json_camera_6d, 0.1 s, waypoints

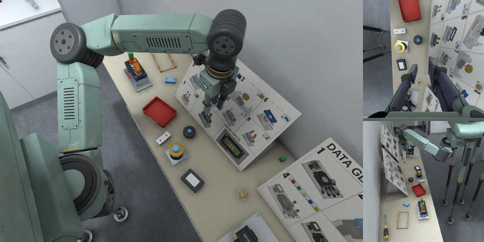R 91 -47 637, 0 50 87, 79 -54 31, 28. Base. Camera 784, 0 -49 -87
{"arm": {"position": [0.091, -0.047, 0.637], "rotation": [-0.619, -0.678, 0.396, 0.786, -0.538, 0.307], "gripper": 0.028}, "base": [0.000, 0.000, 0.000]}

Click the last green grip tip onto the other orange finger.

{"arm": {"position": [0.120, -0.029, 0.620], "rotation": [-0.595, -0.689, 0.413, 0.804, -0.520, 0.290], "gripper": 0.028}, "base": [0.000, 0.000, 0.000]}
